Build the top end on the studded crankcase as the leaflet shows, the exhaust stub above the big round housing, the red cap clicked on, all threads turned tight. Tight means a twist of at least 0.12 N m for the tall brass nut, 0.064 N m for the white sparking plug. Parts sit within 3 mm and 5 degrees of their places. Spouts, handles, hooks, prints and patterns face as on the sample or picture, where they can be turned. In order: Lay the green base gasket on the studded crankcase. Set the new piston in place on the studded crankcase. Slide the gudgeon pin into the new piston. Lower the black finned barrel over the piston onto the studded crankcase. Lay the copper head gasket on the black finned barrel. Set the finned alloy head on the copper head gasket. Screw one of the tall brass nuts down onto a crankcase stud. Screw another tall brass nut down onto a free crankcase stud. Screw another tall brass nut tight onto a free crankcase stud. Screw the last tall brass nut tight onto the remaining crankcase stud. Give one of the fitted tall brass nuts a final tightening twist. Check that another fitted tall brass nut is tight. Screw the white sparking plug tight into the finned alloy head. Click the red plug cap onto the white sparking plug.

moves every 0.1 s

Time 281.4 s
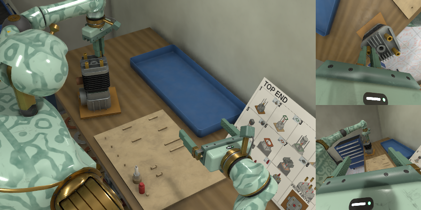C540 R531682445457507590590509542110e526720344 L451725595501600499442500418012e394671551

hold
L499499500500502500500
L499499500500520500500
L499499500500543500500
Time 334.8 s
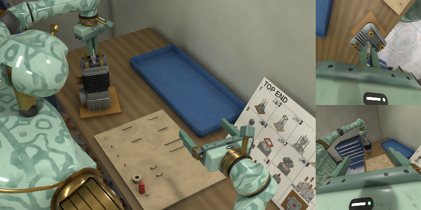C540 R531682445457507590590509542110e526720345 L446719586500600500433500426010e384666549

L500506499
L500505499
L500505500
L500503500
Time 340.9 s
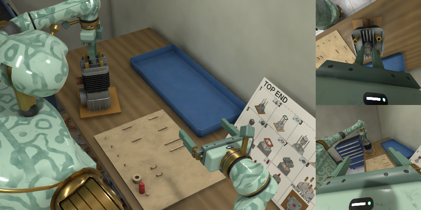C540 R531682445457507590590509542110e526720344 L446722586500600500509500600022e384676550

L500499500500480500500
L500500500500481500500
L500500499500480500500
L499500500500468500500
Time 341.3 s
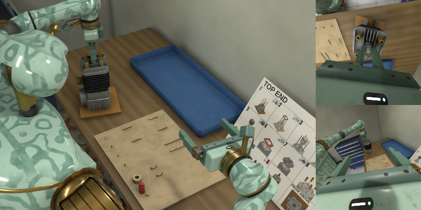C540 R531682445457507590590509542110e526720344 L446722586500600500479500598022e384675550

L499499500500452500500
L500499500500443500500
L500500499500441500500
L500500499500441500500
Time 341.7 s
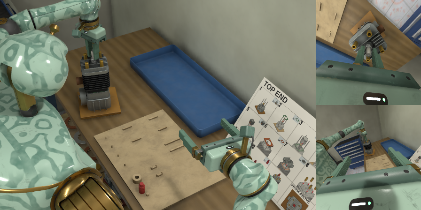C540 R531682445457507590590509542110e526720344 L446722586500600499417500555022e384673550

L499499500500441500500e498492499
L499499500500441500500
L500499500500441500500
L500500500500441500500
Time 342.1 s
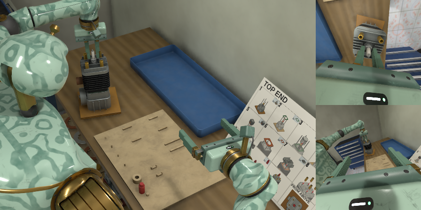C540 R531682445457507590590509542110e526721345 L446722586500600499402500482022e384670550

L500499500501443500486
L500499500500510500500
L501499500
hold
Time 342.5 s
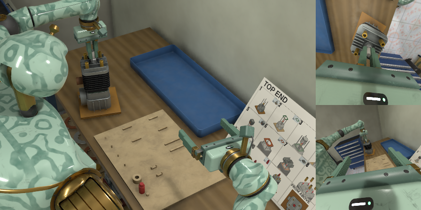C540 R531682445457507590590509542110e526721345 L446722586500600499409500459010e384670550

hold
hold
L501499500500525500497
L501499499500549499500
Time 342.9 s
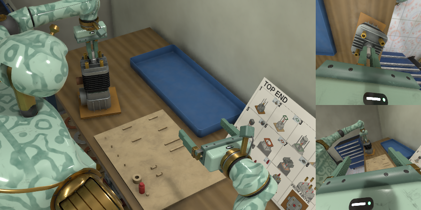C540 R531682445457507590590509542110e526721345 L446722586500600499404500472010e384671550

L501499499500559499500
L501499499500560500500
L501499499500560499500
L501499499500560499500
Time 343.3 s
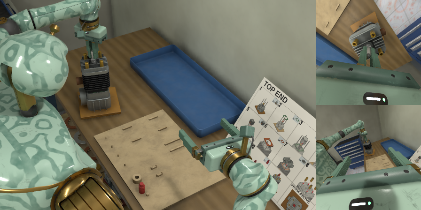C540 R531682445457507590590509542110e526721345 L446722586500600500417500555010e384674550

L500499499500560500500
L500499499500559499500e499503500
L500499499500559499500
L500499499500560499500
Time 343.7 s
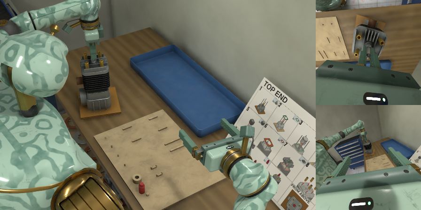C540 R531682445457507590590509542110e526721345 L446722586500600500489500599010e384676550

L500499499499560499500
L500499499499559499500
L500499499499559499500
L500499500499559499500
